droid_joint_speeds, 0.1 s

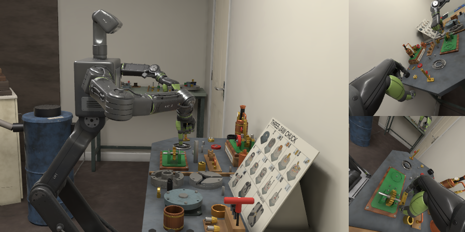R joints 70 69 -75 114 109 -60 -45, 387 -207 119, -1 3 -100, 14 99 3, 26, tips 13 16 124, 15 70 126, 7 45 63, -10 43 56, -22 42 51. L joints 96 106 -98 121 133 -42 -54, 365 333 206, 27 -31 -91, -61 68 -41, 35, tips 15 -13 125, 15 -81 126, 6 -43 74, -10 -40 66, -21 -39 60. Torso joints 449. Base. Camera 305 -1729 546, 3 98 -21, 100 -3 3

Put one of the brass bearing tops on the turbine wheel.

[-0.10, -0.14, -0.02, -0.12, 0.06, -0.15, -0.42, 0.88, 0.000, 0.000, 0.000, 0.000, 0.000, 0.000, 0.000, 0.000, 0.000, 0.000, 0.000, 0.000, 0.000, 0.000, 0.000, 0.00, 0.00, 0.00, 0.00, 0.00, 0.00, 0.00, 0.64, 0.000, 0.000, 0.000, 0.000, 0.000, 0.000, 0.000, 0.000, 0.000, 0.000, 0.000, 0.000, 0.000, 0.000, 0.000, 0.000, 0.000, 0.000, 0.00]
